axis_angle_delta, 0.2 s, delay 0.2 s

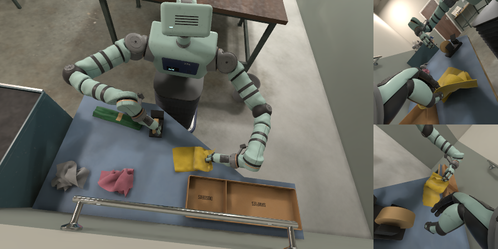R 499 -77 133, 0 0 -100, 38 92 0, 24, tips 13 21 104, 18 57 105, 3 57 105. L 591 216 78, 0 -28 -96, 1 96 -28, 2, tips 14 -34 102, 17 -48 104, 3 -49 104. Base. Camera 810 32 875, -44 5 -90, -11 99 11

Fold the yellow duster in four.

right position: 0.0 0.0 0.0; gripper: 2.4; thumb: 0.0 0.0 0.0; index: 0.0 0.0 0.0; middle: 0.0 0.0 0.0
left position: 0.1 3.4 -3.8; rotation: -1.00 -0.02 0.00 5.1; gripper: 0.0; thumb: 0.0 -0.3 -0.1; index: 0.0 0.3 -0.1; middle: 0.0 0.1 0.0
base: 0.0 0.0 0.0
